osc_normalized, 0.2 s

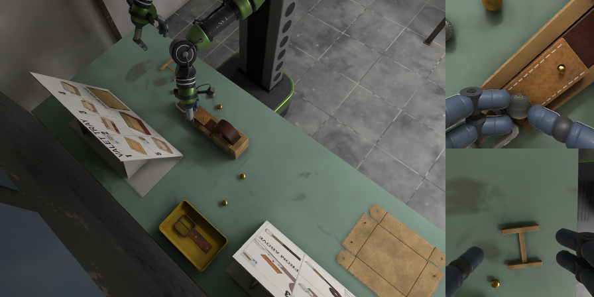R 427 -80 128, -2 0 -100, -100 -2 2, 69, tips 0 -43 145, 12 42 146, -12 42 146. L 505 193 35, -1 -1 -100, 72 69 -1, 13, tips 0 15 128, 12 -16 131, -12 -13 129. Base. Camera 757 660 903, -23 -31 -92, -70 71 -6

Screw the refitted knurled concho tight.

[0.000, 0.000, 0.000, 0.000, 0.000, 0.000, -0.10, 0.000, 0.000, 0.000, 0.000, 0.000, 0.000, 0.000, 0.000, 0.000, 0.002, 0.000, 0.010, 0.010, 0.005, 0.028, 0.62, 0.000, 0.029, -0.002, 0.000, -0.024, 0.000, 0.000, -0.035, 0.001, 0.000, 0.000, 0.000]
